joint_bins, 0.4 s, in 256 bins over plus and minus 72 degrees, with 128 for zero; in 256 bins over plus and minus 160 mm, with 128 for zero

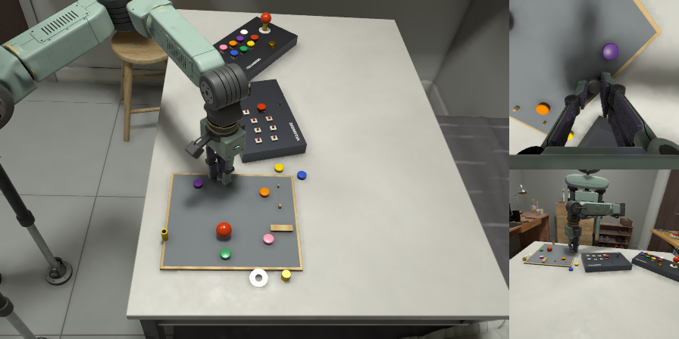R joints -45 102 87 106 78 90 82, 701 -77 30, 0 0 -100, -59 81 0, 20. Torso joints 575. Camera 649 -707 789, 13 64 -76, 99 -11 7

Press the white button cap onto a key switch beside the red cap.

121 130 124 122 125 133 139 22 128
